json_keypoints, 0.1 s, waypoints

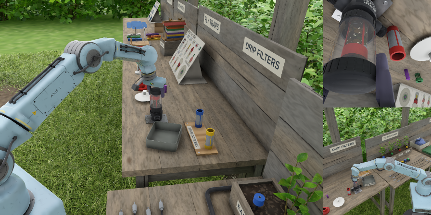R 785 34 144, 21 3 -98, -15 99 0, 56. Camera -60 -641 669, 71 51 -49, 59 -81 1
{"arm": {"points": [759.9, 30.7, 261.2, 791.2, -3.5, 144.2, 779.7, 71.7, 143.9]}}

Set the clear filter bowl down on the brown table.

{"arm": {"points": [755.0, 22.5, 262.3, 791.2, 0.4, 145.2, 766.1, 62.4, 144.8]}}
